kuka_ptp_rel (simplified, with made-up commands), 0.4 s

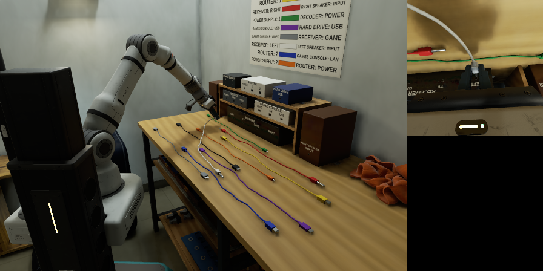R joints 28 39 88 -40 28 64, 651 -398 55, 28 -50 -82, 87 49 0, 13. Torso joints 353. Base. Camera -763 -423 491, 93 6 -36, 5 -100 -3

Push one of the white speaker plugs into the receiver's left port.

PTP_REL {A1 1.17, A2 3.06, A3 -4.25, A4 2.21, A5 0.16, A6 -3.23}
GRIP(0.0)
